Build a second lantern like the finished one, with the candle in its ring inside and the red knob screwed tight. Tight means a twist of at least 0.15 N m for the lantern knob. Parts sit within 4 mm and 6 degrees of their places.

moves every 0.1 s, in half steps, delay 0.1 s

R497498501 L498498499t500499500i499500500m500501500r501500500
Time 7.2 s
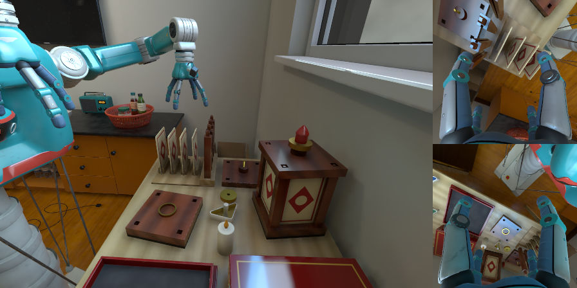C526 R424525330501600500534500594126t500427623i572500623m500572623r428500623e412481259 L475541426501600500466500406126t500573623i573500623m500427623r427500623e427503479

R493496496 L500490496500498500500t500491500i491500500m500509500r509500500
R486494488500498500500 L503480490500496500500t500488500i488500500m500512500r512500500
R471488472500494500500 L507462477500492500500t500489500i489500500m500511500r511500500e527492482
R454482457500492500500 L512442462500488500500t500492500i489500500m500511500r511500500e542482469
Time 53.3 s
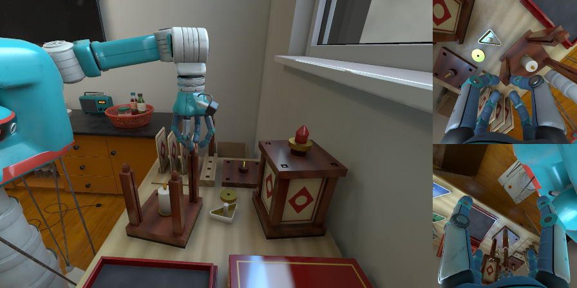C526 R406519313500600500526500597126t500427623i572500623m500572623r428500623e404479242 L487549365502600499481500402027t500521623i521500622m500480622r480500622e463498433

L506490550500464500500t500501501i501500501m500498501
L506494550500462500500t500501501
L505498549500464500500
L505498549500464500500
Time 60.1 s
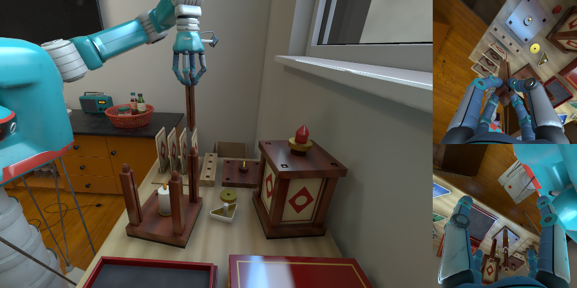C526 R406519313500600500526500597126t500427623i572500623m500572623r428500623e404479242 L479521402501600500599499487015t500514623i515500622m500485623r486500622e440484463

L445524413499508502500
L446534415500506500500
L449542419500506500500e536500451
L453558428
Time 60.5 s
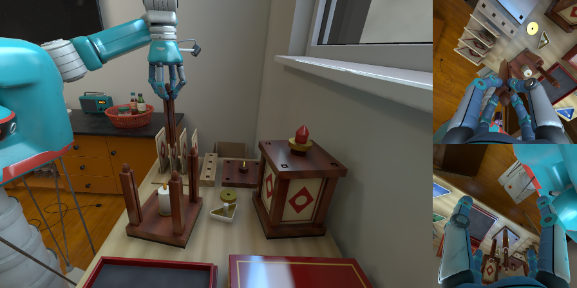C526 R406519313500600500526500597126t500427623i572500623m500572623r428500623e404479242 L467528383501600500598499482015t500514623i515500622m500485623r486500622e448484454

L460570438500504500500
L470582456
L482584473498502499500
L492566489
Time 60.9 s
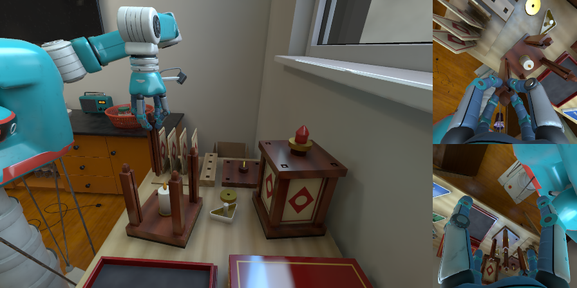C526 R406519313500600500526500597126t500427623i572500623m500572623r428500623e403479242 L460545371501600501598500479015t500514623i515500622m500485623r486500622e456487443

L496542498
L497520501
L497508501
L500502500
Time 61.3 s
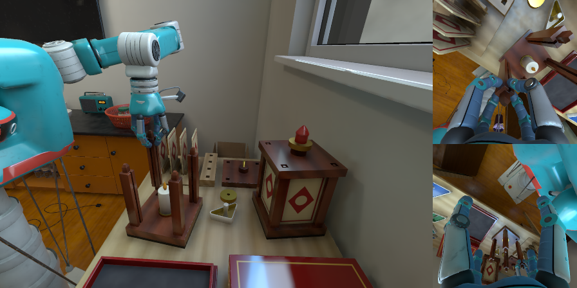C526 R406519313500600500526500597126t500427623i572500623m500572623r428500623e403479242 L459554370501600500598499479015t500514623i515500622m500485623r486500622e458493442

hold
hold
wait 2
L497504501499502502500
L497512501497504501500
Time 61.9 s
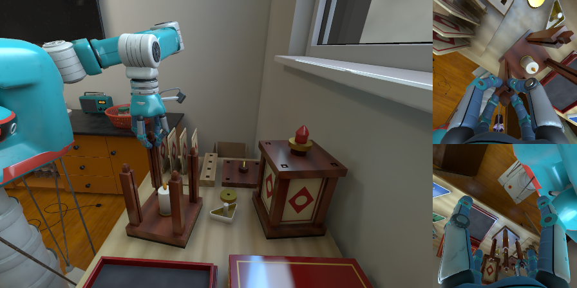C526 R406519313500600500526500597126t500427623i572500623m500572623r428500623e403479242 L459554370501600500598499479015t500514623i515500622m500485623r486500622e459493442

L498518499498504499500
L498518499500502500500
L497518501
L497516501
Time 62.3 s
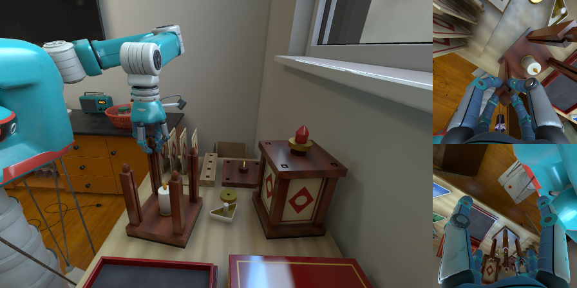C526 R406519313500600500526500597126t500427623i572500623m500572623r428500623e403479242 L459559369500600499597500477015t500514623i515500622m500485623r486500622e459495442

L497512501
L498508499
hold
L499498502i471501480r530501478
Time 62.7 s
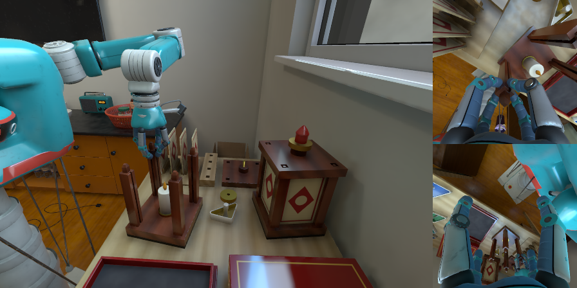C526 R406519313500600500526500597126t500427623i572500623m500572623r428500623e403479242 L459562369500600499597500477015t500514623i515500622m500485623r486500622e460497441

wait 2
Lt500483490i477501486m500524484r524501485
Lt500494497i491500496m500509496r509500496
Lt500501500i501500500m500499500r499500500
Lt500502500i502500500m500498500r498500500
Lt500503500i503500500m500497500r497500500
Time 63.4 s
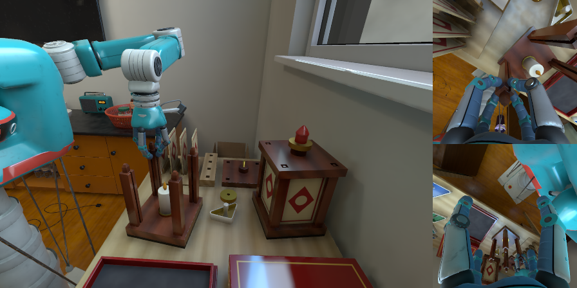C526 R406519313500600500526500597126t500427623i572500623m500572623r428500623e403479242 L459562370500600499597500477019t500516623i516500623m500484623r484500623e459497442

Lt500504500i504500500m500497500r497500500
Lt500506500i506500500m500494500r494500500
L498498499i504500500m500495500
Li503500500
